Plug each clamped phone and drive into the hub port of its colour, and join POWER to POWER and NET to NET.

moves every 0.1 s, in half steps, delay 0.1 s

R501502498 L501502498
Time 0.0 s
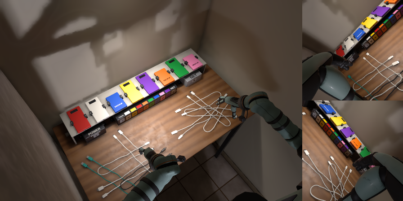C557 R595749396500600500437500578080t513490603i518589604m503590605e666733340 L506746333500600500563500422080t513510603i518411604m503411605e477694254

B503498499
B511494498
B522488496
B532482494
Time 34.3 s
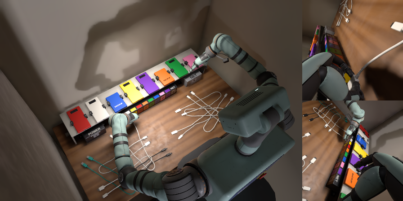C557 R569757464497600508406500466061t513489603i513589604m505537562e647738432 L481811413484595525420502441005t514474590i515449592m505462552e484764320

L498502499
L496502502
L498502503
L498502503
L498500503
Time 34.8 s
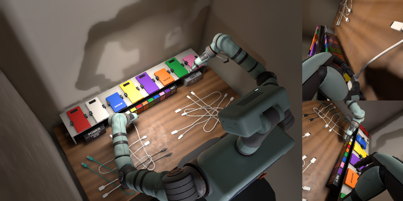C557 R569757464497600508406500466061t513489603i513589604m505537562e647738432 L480811414484596525420502441005t514474590i515449592m505462552e484764321

L498500503
L496502502t501493497i501507496
Lt501491496i502508495
L496500502t501490496i502509495
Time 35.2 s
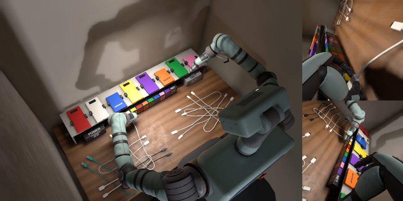C557 R570757464497600508406500466061t513489603i513589604m505537562e647738432 L479812414484596525420502441005t515474590i515449592m505462552e484764322

L499500502t501488495i502511494
Lt501487494i502512493
hold
hold
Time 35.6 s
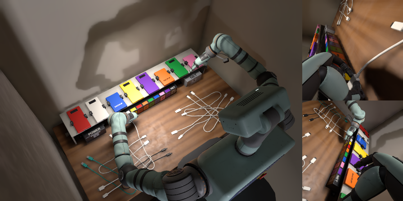C557 R570757464497600508406500466061t513489603i513589604m505537562e647738432 L479811415484595525420502441005t516474591i515450591m505462552e484764322

hold
hold
L497502501t500484492i502515491m500500501
L496502502t502476485i504521484
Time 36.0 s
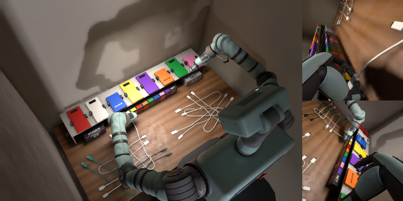C557 R569757464497600508406500466061t513489603i513589604m505537562e647738432 L479811415484595525420502441005t516474591i516450591m505462552e484764322

L495500504t502474483i505523482
L492500504t502473482i505524481
L492502504
L492504504
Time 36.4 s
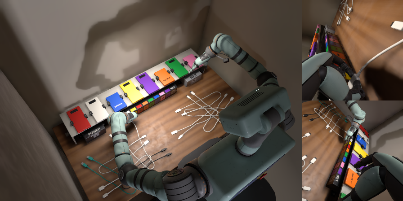C557 R570757464497600508406500466061t513489603i513589604m505537562e647738432 L479811415484595525419502441004t518473591i515449592m505462553e484763323

L489502505i506524479
L489498505
L492498504
L493500507t500477483i506525479
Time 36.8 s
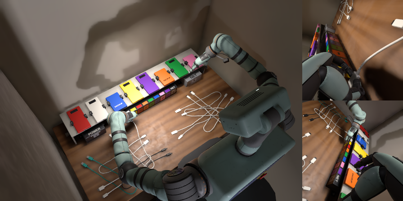C557 R570757464497600508406500466061t513489603i513589604m505537562e647738432 L478811416484596525419502441002t518471590i515449592m505462553e484763324

L491502506
L490504508
L487504508
L487502508t499477483i506524481
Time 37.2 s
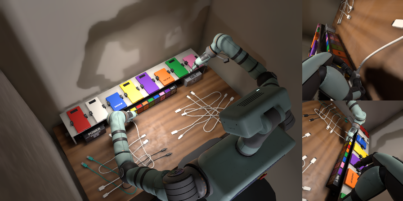C557 R570757463497600508406500466061t513489603i513589604m505537562e647738432 L478811417484595525419502441002t519470590i515449592m505462553e484762325

hold
hold
hold
L489500505t498487493i503515492
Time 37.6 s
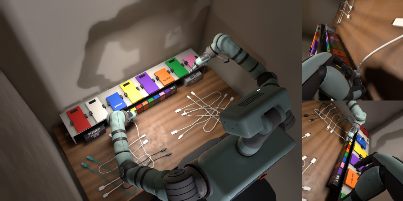C557 R570756463497600508406500466061t513489603i513589604m505537562e647738432 L478811417484595525419502441002t521470589i515449592m505462553e484762326

L492500504t499500500i500501500
L493502503t500501500i500499500
L498502499t499502500i500499500
L506502487499500502500t499502500i500499500
